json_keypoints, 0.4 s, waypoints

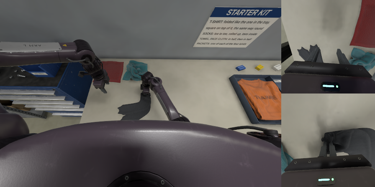R 484 -44 17, -5 0 -100, -100 6 5, 7. L 442 234 189, 0 0 -100, 100 -5 0, 60. Base. Head 0 63. Camera 118 2 736, 45 0 -89, 0 -100 0
{"right": {"points": [489.6, -43.5, 137.0, 497.3, -44.6, 16.5, 470.2, -43.0, 17.8]}, "left": {"points": [441.9, 234.1, 308.8, 481.3, 231.9, 188.7, 401.7, 236.2, 189.0]}, "base": [0.0, 0.0, 0.000], "head": [-0.001, 1.100]}

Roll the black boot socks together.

{"right": {"points": [486.6, -43.7, 133.1, 490.2, -44.8, 12.7, 469.9, -43.6, 13.8]}, "left": {"points": [442.5, 234.1, 308.5, 481.8, 231.9, 188.4, 402.3, 236.2, 188.7]}, "base": [0.0, -0.1, 0.000], "head": [0.001, 1.099]}
